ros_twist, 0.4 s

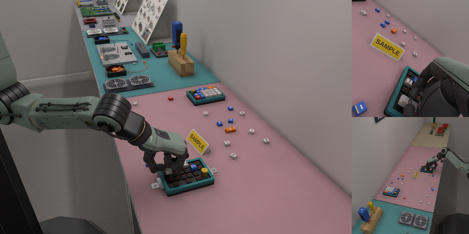R 542 -24 36, 3 1 -100, 91 42 4, 4, tips 23 39 129, 24 70 131, 8 54 75, -13 51 67. Base. Camera 647 -620 603, -12 83 -54, 99 14 0

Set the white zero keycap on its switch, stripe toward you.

twist: {linear: {x: 0.000, y: 0.000, z: -0.025}, angular: {x: 0.00, y: 0.00, z: 0.05}}
gripper: {position: 0.000}
thumb: {thumb_x: 0.000, thumb_y: 0.000, thumb_z: 0.000}
index: {index_x: 0.000, index_y: 0.000, index_z: 0.000}
middle: {middle_x: 0.000, middle_y: 0.000, middle_z: 0.000}
ring: {ring_x: 0.000, ring_y: 0.000, ring_z: 0.000}
cmd_vel: {linear: {x: 0.000, y: 0.000}, angular: {z: 0.000}}
